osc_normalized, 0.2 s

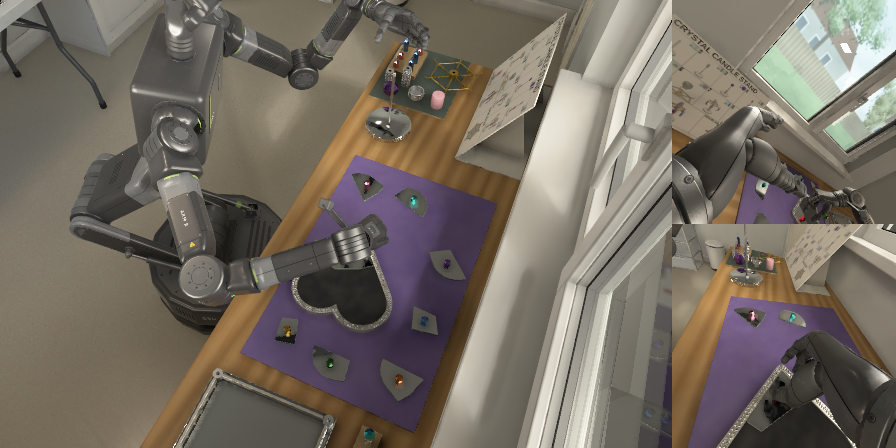R 492 -316 84, -26 27 -93, 73 69 0, 25, tips 15 19 125, 15 74 126, 7 44 72, -10 41 61, -21 38 56. L 582 121 331, 0 -100 -5, -100 0 -5, 96, tips 15 12 123, 21 -106 124, 4 -106 125, -13 -107 122, -28 -104 102. Base. Camera 468 -1047 1193, -2 57 -82, 100 5 1

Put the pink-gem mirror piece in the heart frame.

[0.020, 0.230, 0.010, -0.186, -0.146, -0.104, 0.49, -0.001, 0.005, -0.006, 0.000, 0.000, 0.000, 0.000, -0.001, 0.011, 0.000, 0.000, 0.007, 0.000, 0.000, 0.000, 0.000, 0.000, 0.000, 0.000, 0.000, 0.000, -1.00, 0.000, 0.000, 0.000, 0.000, 0.000, 0.000, 0.000, 0.000, 0.000, 0.000, 0.000, 0.000, 0.000, 0.000, 0.000, 0.000, 0.000, 0.000]
